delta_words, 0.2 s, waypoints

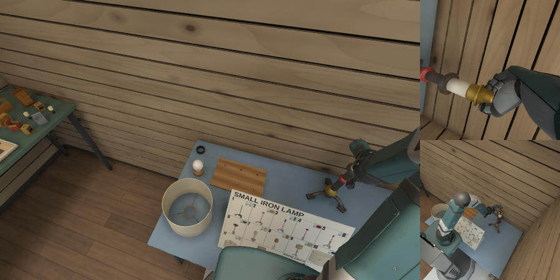R 582 593 414, 83 53 14, -16 -1 99, 32, tips 15 23 124, 24 71 126, 6 69 124. Base. Camera 1693, 0 78 63, 100 0 0

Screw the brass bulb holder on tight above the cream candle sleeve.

R right 1 up 1 near 1 tipnear 2 cw 4 tipleft 10 close 15t503528490i498481494m500488496 B500500500
